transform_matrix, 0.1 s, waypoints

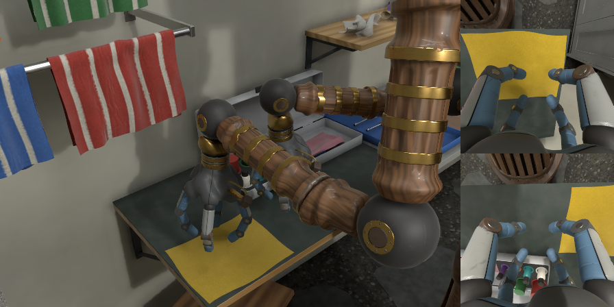R 395 177 864, 0 -12 -99, 71 70 -9, 70, tips 0 -45 179, 45 0 179, 0 45 179, -45 0 179. L 397 407 863, -1 12 -99, -70 71 9, 70, tips 0 45 179, 45 0 179, 0 -45 179, -44 0 179. Base. Camera -262 818 1541, 70 -50 -52, -60 -80 -5
right matrix: -0.702 0.712 0.001 0.395 0.707 0.696 -0.124 0.177 -0.089 -0.087 -0.992 0.864; gripper: 0.070; thumb: 0.000 -0.045 0.179; index: 0.045 0.000 0.179; middle: 0.000 0.045 0.179; ring: -0.045 0.000 0.179
left matrix: -0.713 -0.701 -0.006 0.397 -0.697 0.707 0.121 0.407 -0.081 0.091 -0.993 0.863; gripper: 0.070; thumb: 0.000 0.045 0.179; index: 0.045 0.000 0.179; middle: 0.000 -0.045 0.179; ring: -0.044 0.000 0.179
base: 0.000 0.000 0.000

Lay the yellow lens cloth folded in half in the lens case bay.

right matrix: -0.702 0.713 0.000 0.396 0.707 0.696 -0.123 0.175 -0.088 -0.086 -0.992 0.864; middle: 0.000 0.044 0.179
left matrix: -0.713 -0.701 -0.005 0.398 -0.697 0.709 0.110 0.406 -0.073 0.082 -0.994 0.864; middle: 0.000 -0.044 0.179; ring: -0.044 0.000 0.178
base: 0.000 0.054 -0.001
